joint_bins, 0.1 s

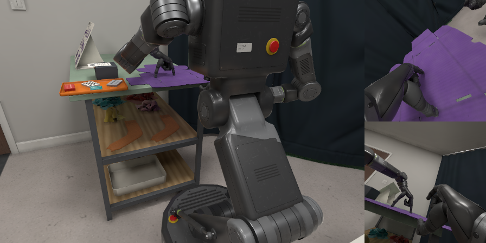R joints 2 37 -65 116 -108 -58 127, 344 -50 856, 88 40 -27, 31 -5 95, 37, tips 15 11 116, 15 81 114, 6 43 74, -10 41 66, -21 39 59. L joints 60 16 -45 63 76 -78 -55, 568 59 833, 1 -1 -100, -11 99 -1, 71, tips 15 13 122, 15 -103 125, 6 -43 74, -10 -40 66, -21 -39 60. Torso joints 268. Base. Camera -611 444 1148, 83 -35 -44, -38 -93 2

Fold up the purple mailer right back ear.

128 128 128 128 128 128 128 87 128 127 129 128 129 130 128 128 128 128 128 128 128 128 128 128 128 128 128 128 128 128 149 128 128 128 128 128 128 128 128 128 128 128 128 128 128 128 128 128 128 128
